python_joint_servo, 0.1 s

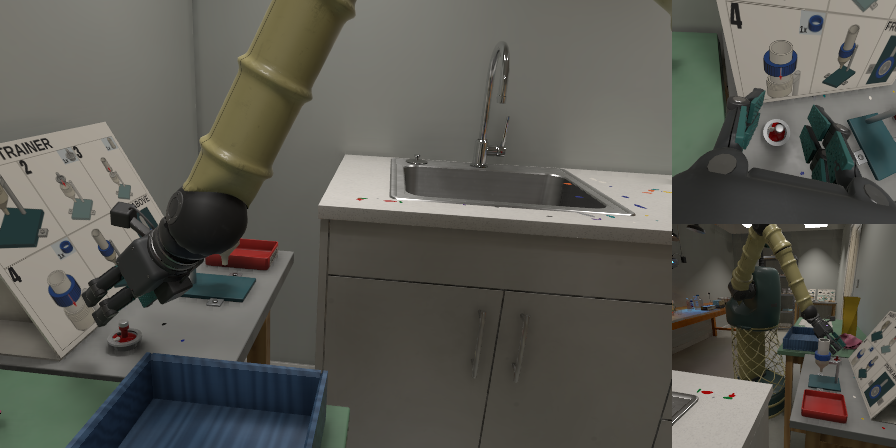R joints 133 10 15 115 17 31 150, 833 -139 80, 75 9 -65, 11 -99 -1, 59. Torso joints 580. Camera 215 172 404, 59 -74 -31, -77 -63 4
arm.servo_j([2.317, 0.173, 0.260, 2.006, 0.304, 0.547, 2.616])
arm.gripper.move(0.059)
torso.move(0.580)

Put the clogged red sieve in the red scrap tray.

arm.servo_j([2.283, 0.197, 0.279, 1.984, 0.316, 0.558, 2.574])
arm.gripper.move(0.034)
